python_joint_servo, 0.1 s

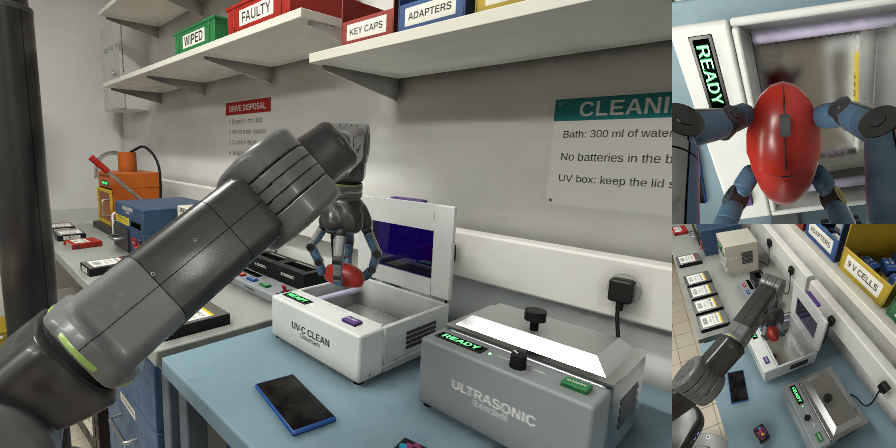R joints -32 52 69 58 134 -90 -88, 282 546 149, -2 8 -100, 99 -13 -3, 69, tips 0 -42 146, 41 0 146, 2 42 146, -42 -1 146. Camera 317 -290 385, -6 98 -17, 100 7 2
arm.servo_j([-0.554, 0.910, 1.212, 1.017, 2.336, -1.579, -1.531])
arm.gripper.move(0.069)
arm.move_thumb(0.000, -0.042, 0.146)
arm.move_index(0.041, 0.000, 0.146)
arm.move_middle(0.002, 0.042, 0.146)
arm.move_ring(-0.042, -0.001, 0.146)

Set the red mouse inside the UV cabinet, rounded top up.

arm.servo_j([-0.659, 1.034, 1.166, 0.766, 2.259, -1.631, -1.757])
arm.gripper.move(0.053)
arm.move_thumb(0.000, -0.029, 0.143)
arm.move_index(0.024, -0.007, 0.141)
arm.move_middle(-0.004, 0.023, 0.141)
arm.move_ring(-0.024, 0.005, 0.141)
